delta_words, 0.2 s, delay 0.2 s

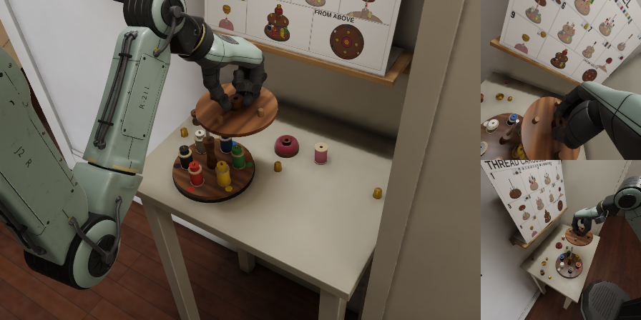R -54 558 730, 1 100 1, 83 -1 56, 17, tips 20 39 148, 31 74 150, 8 75 150, -14 52 68. Camera 800, -5 70 71, 100 8 0

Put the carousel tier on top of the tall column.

R left 61 up 22 away 41 cw 1 close 15t502519494i498490497m500490496r500500500
